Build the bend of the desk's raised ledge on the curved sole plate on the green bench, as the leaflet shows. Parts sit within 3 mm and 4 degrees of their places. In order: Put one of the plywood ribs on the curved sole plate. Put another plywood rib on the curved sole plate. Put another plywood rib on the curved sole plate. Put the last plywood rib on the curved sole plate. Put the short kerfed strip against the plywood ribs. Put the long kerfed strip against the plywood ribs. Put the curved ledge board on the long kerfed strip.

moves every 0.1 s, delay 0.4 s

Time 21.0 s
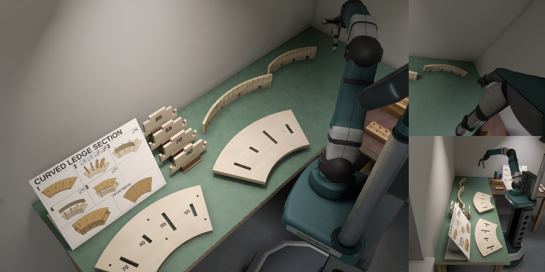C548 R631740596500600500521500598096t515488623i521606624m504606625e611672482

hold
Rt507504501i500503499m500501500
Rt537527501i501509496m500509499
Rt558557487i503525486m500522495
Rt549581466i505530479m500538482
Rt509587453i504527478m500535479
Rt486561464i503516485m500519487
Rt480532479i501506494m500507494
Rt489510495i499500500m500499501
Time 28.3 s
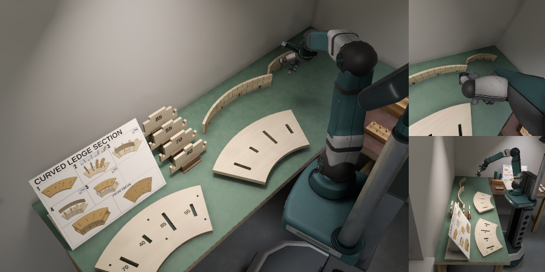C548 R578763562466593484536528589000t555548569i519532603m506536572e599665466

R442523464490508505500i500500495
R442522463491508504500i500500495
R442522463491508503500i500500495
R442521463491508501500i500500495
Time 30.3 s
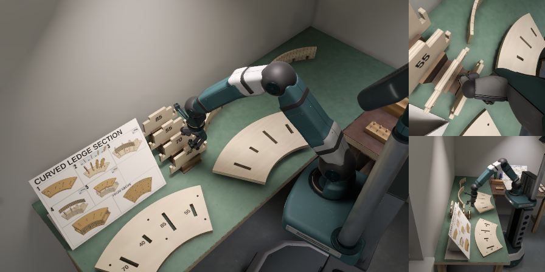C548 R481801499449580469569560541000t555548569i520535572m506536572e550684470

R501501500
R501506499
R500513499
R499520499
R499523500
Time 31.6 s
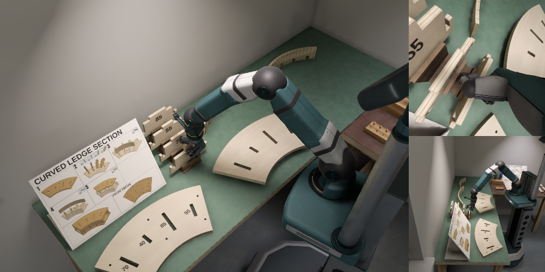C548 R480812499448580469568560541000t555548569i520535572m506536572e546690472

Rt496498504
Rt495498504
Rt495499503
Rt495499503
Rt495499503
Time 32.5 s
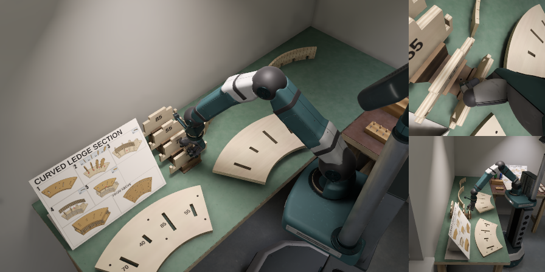C548 R480812499448580469568560541000t547545576i520535572m506536572e546690472

Rt493501501
R499500500500500500500
R499499500
R499495500t495502500
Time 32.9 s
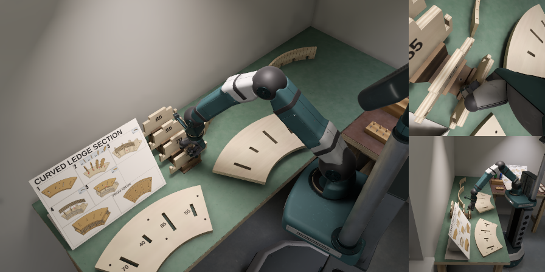C548 R481811499448580469568560541000t544543579i520535572m506536572e546690472

R500487501
R500477501
R500471499500499500500
R497474489500493500500
R494482479500486500500
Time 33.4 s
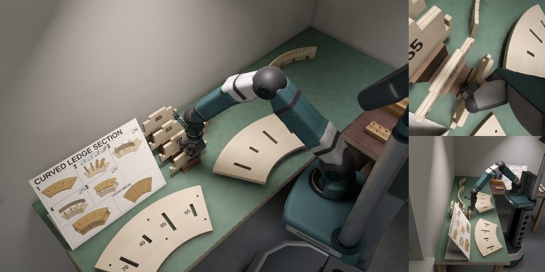C548 R480811499448580469569560541000t543542580i520535573m506536572e546690472

R491489469500481500500
R490492465500480500500
R488495462500480500500
R487497460500480500500
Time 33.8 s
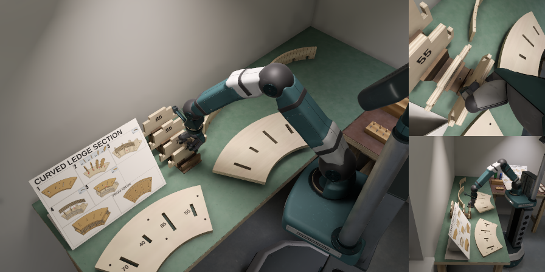C548 R480800496450580466566560545000t543542581i519535574m506536572e550684468

R486499457500480500500
R485501455500481500500
R484503454500481500500
R484504455500480500500
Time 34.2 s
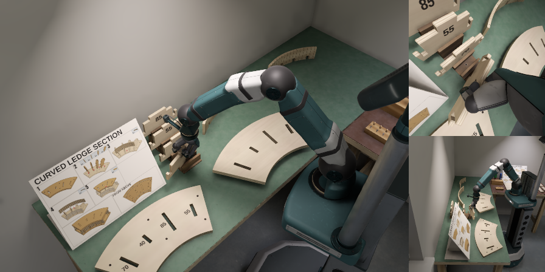C548 R476797481462580454551560561000t543542581i519535574m506536572e549683461

R485505457500480500500
R486506459500480500500
R487505461500480500500
R487505464500480500500
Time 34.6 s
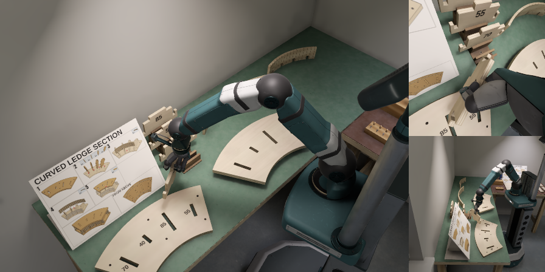C548 R470798463476580445533560573000t543542581i519535574m506536572e544685454

R488505467500481500500
R490505470500481500500
R491504472500481500500
R491503474500480501500
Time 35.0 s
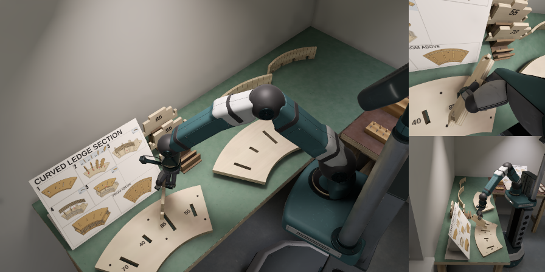C548 R465801446493580440511560579000t543542581i519535574m506536572e539689447

R491503477500480501500
R491503478500480500500
R492503480500481500500
R493503482500482500500
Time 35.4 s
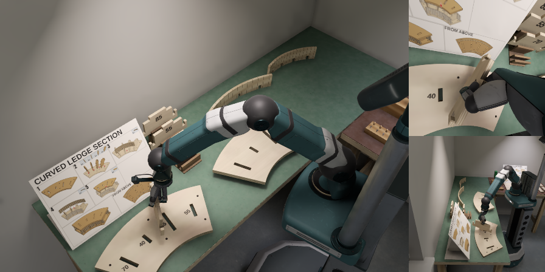C548 R461802433510580440489560579000t543542581i519535574m506536572e535694442

R494503486500485500500
R495502489500487500500
R496502491500490501500
R497502493500492501500
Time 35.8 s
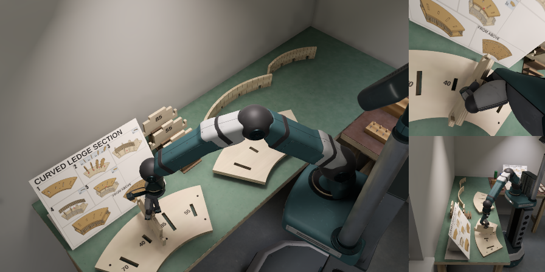C548 R458804425526580445467561573000t543542581i519535574m506536572e532698438

R499503496500494500500
R499503498500496500500
R499501499
hold
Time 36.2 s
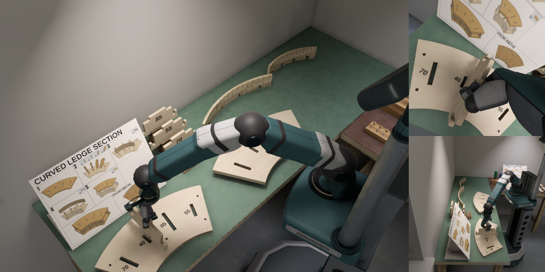C548 R456805420535580451455561566000t543542581i519535574m506536572e530701436

hold
R500500500
hold
hold
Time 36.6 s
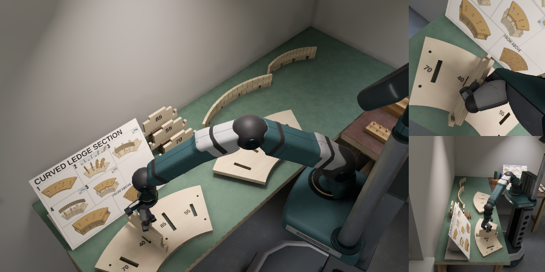C548 R456806419537580452452561563000t543542581i519535574m506536572e530702436

R500499500500499500500
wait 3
R499501500500500499500
R498502500500499497500
R497503500500498496500
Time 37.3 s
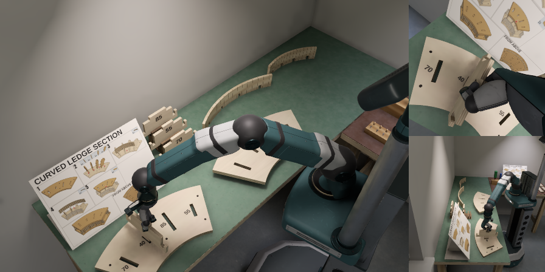C548 R456806419538579453452561563000t543542581i519535574m506536572e530703436

R497503501500498496500
R498503501
R500503501
R501503500500500500500
R501502501
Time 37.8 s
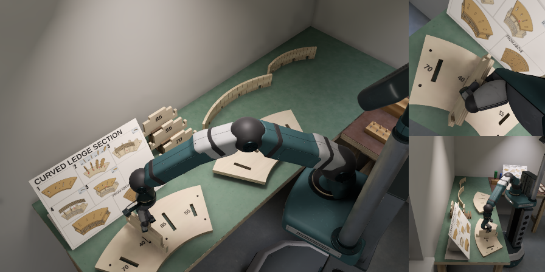C548 R455807419542578454453562562000t543542581i519536574m506536572e527707436

R500503501
R500505500
R500507499
R501508499
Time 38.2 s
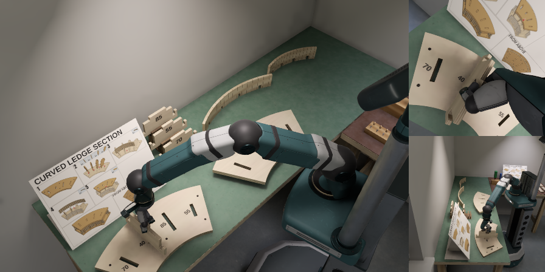C548 R455808419543577454454563562000t543541582i519536573m506536572e527708436

R500500500
R501499500
hold
hold
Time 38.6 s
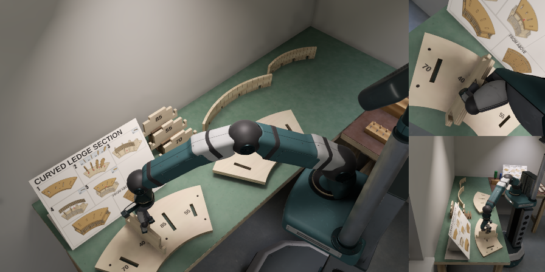C548 R455809420542578454453562562000t542540581i519536573m506536572e527708436

hold
R500501500
R501500500
R501497500
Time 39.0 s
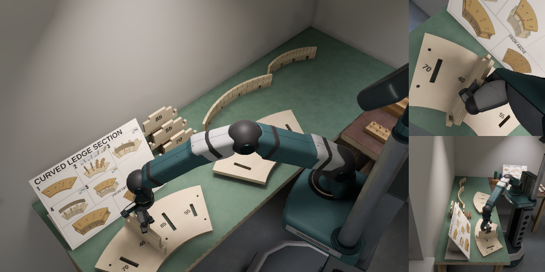C548 R455808420543578454453563562000t542540582i519536573m506536572e527708436

R501495500
R500495500
R500497500
R500498500
hold
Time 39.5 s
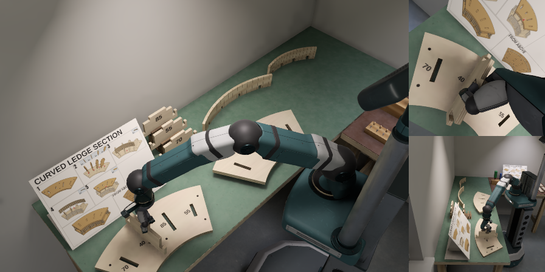C548 R455808419543577454454563562000t542541582i519536573m506536572e527707436

hold
hold
R500500501
R501501502500498500500
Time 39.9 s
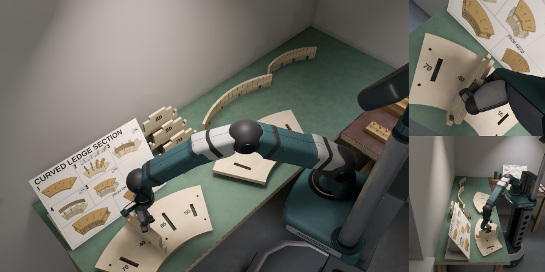C548 R455807419543577454454563562000t542541582i519536573m506536572e527707436

R502502503
R501503502
R500504501
R501503501
R501503501
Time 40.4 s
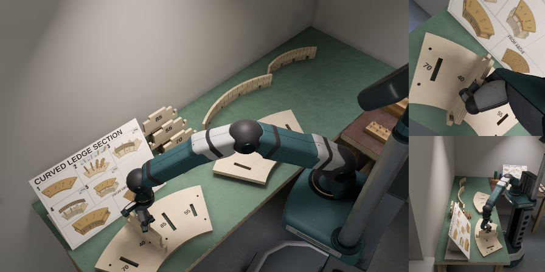C548 R456807420544577455453563561000t542541583i519536573m506536572e527707436

R500503501
R499504500
R499505499
R499505498
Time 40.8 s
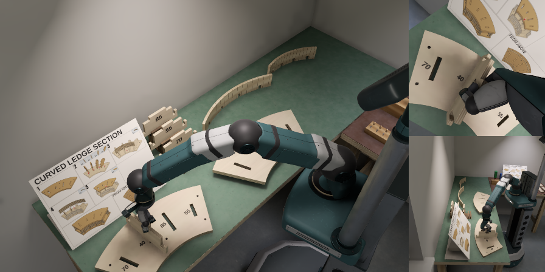C548 R456809420544577455453563561000t542541583i519536573m506536572e527707436

R499505498
R499505498
R499505499
R499503499
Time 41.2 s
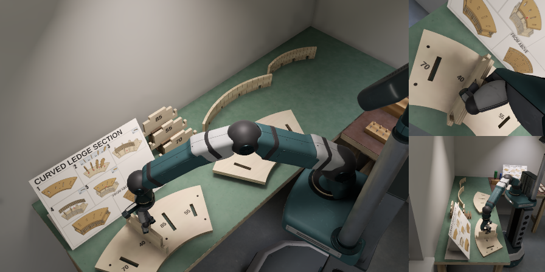C548 R455811420544577455453563561000t542541583i519536573m506536572e526709436

hold
hold
hold
Rt502504495
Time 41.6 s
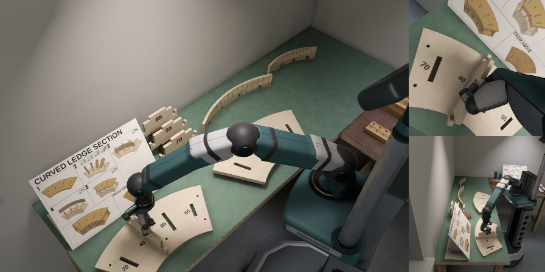C548 R455812420544577455453563562000t542541583i520536572m506536572e526710436

Rt504504494
Rt504504494
Rt504503495
Rt504502496
Rt504502496i500501500
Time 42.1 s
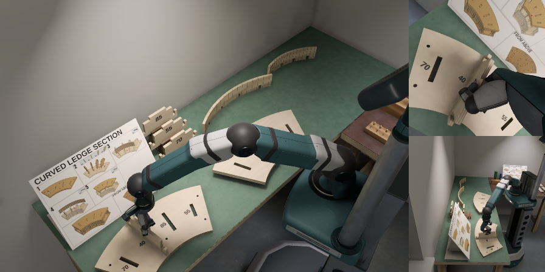C548 R455812419544577455453563561000t546542580i520535572m506536572e525710435

R500500500500500499500t504502495
Rt504502495
Rt504502495
Rt502502497
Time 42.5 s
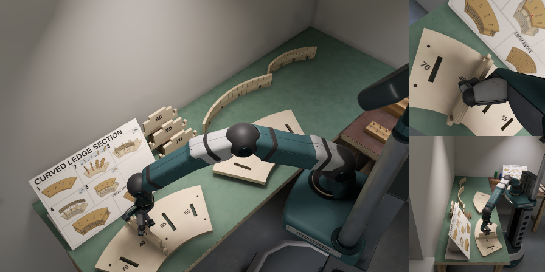C548 R455812419544577455453563561000t550545575i520535572m506536572e525710435

Rt501501499
hold
R501499501
R501494501
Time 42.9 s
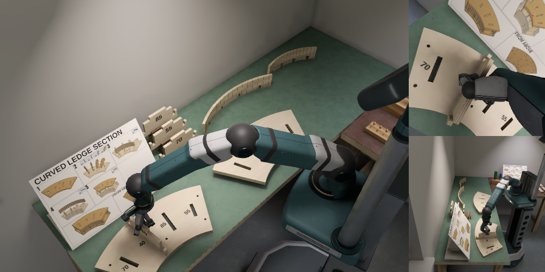C548 R455812419545577455453563561000t556548569i520536572m506536572e525711435

R502487502
R502477504500501500500
R504469509500506501500i500499500
R513472527501519501500
R524479547501532501500
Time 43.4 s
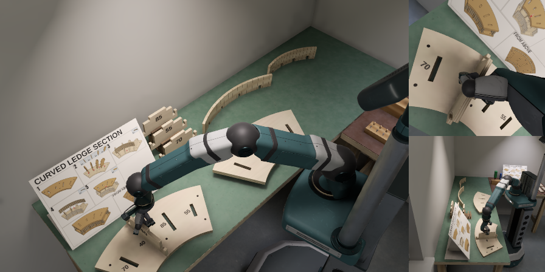C548 R455810420545577455453564561000t556548569i520536572m506536572e526709436

R530482559502540501500
R532482561502543502500
R532482560502543502500
R532482560501543501500
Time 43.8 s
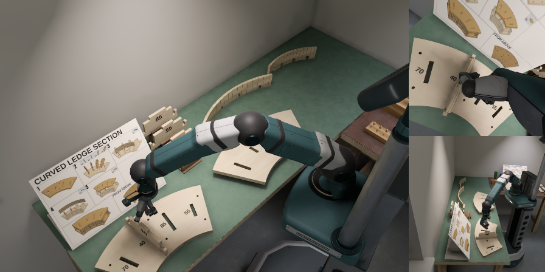C548 R458801427535578448464562569000t556548569i520535572m506536572e530701438

R532482560501543501500
R530482558501543501500
R527484552501539501500
R523486547501535501500
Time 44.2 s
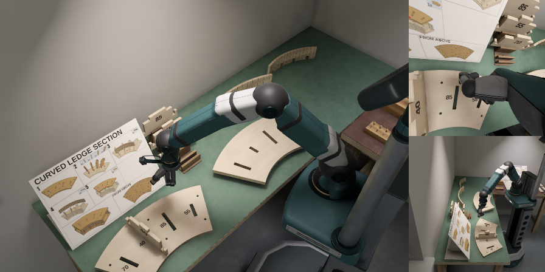C548 R471792454494580440514560579000t556548569i520535572m506536572e547683451

R518490538500528501500
R514493530500522500500
R509496520500515500500
R505497512500510500500
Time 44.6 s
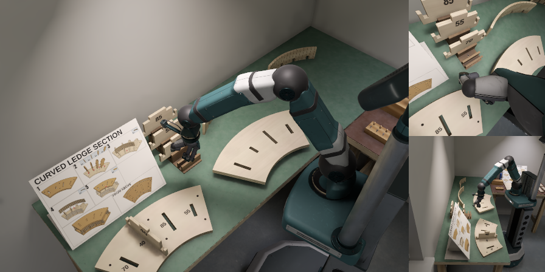C548 R482786476461580454552560561000t556548569i520535572m506536572e558675458

hold
hold
R500500500
hold
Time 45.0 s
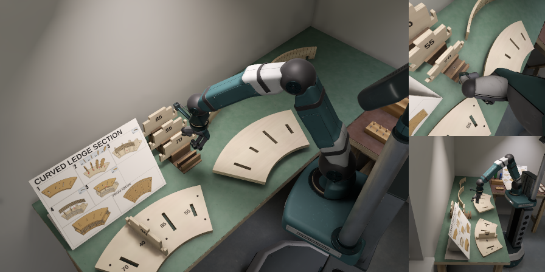C548 R486784486451580465565560546000t556548569i520535572m506536572e562674460

B501500500
B510500496
B525500489
B540499482
B549499479
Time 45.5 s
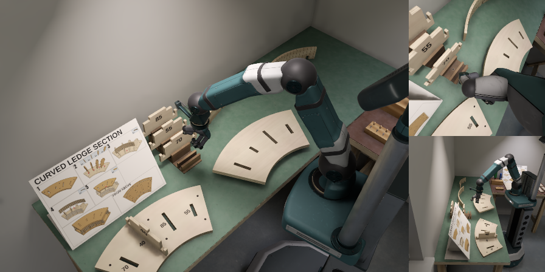C548 R486783486451580465566560546000t556548569i520535572m506536572e562674460

B548499480
B540499484
B524500489
hold
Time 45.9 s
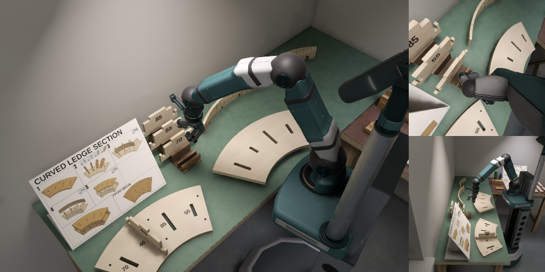C548 R476784500449580468567560543000t556548569i520535572m506536572e551674470

hold
hold
hold
hold
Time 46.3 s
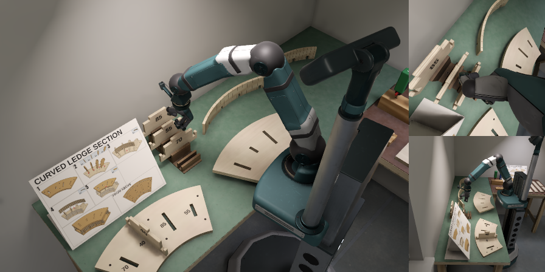C548 R469784511449580469569560541000t556548569i520535572m506536572e543674479

hold
hold
R501507500
R501514500
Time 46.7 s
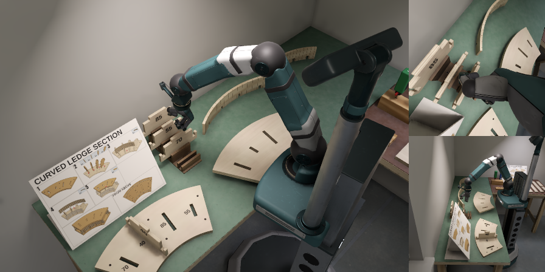C548 R469783510449580469569560541000t556548569i520535572m506536572e543674478

R501523500
R500526500
R500523500
R500514500
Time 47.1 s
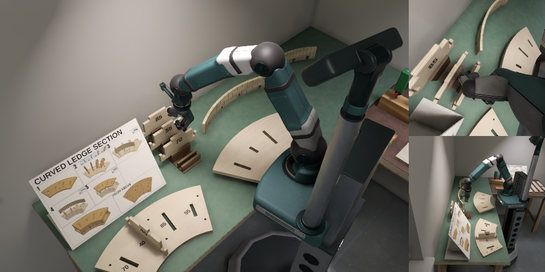C548 R470785510449580469569560541000t556548569i520535572m506536572e543674478

R501506500
R501502500
R500501500
hold
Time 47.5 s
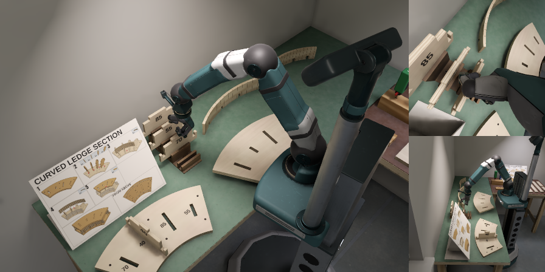C548 R470795510449580469569560541000t556548569i520535572m506536572e538678481

hold
hold
R501506499
R501514498
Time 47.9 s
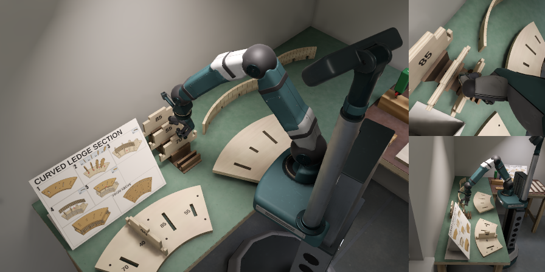C548 R470795510448580469569560541000t556548569i520535572m506536572e538678481

R501522499
R500525500
R500521501
R499514501
hold
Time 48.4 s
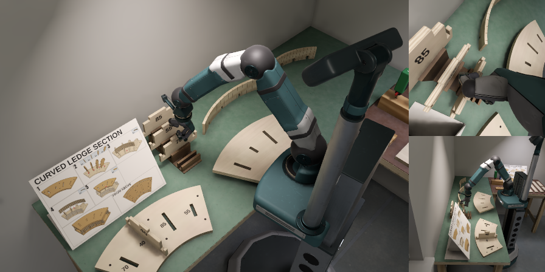C548 R470800510449580469569560541000t556548569i520535572m506536572e536680482

hold
R500500500
hold
Rt497499503
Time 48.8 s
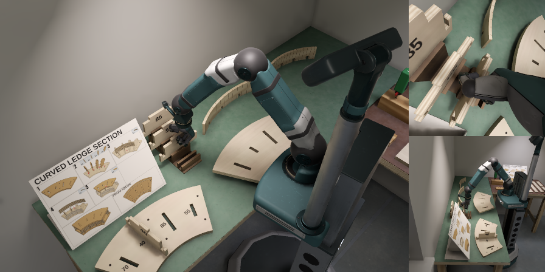C548 R470807510449580469569560541000t556548569i520535572m506536572e532683484

Rt496498504
Rt495498504
Rt495498504
Rt495499503
Rt495499503
Rt495499503
